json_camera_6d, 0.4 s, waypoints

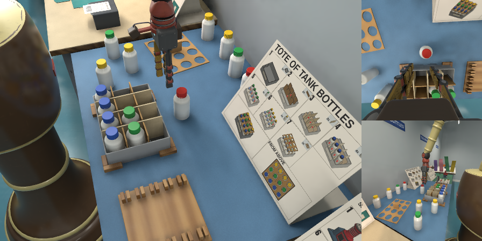R -44 -136 932, 1 67 74, 32 70 -63, 48. Base. Camera 777, 0 -66 -75
{"arm": {"position": [-0.044, -0.136, 0.932], "rotation": [0.946, -0.246, 0.210, 0.324, 0.703, -0.633], "gripper": 0.048}, "base": [0.000, 0.000, 0.000]}

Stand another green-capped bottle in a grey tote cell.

{"arm": {"position": [0.069, -0.207, 0.998], "rotation": [0.946, -0.251, 0.203, 0.323, 0.705, -0.632], "gripper": 0.052}, "base": [0.000, 0.000, 0.000]}
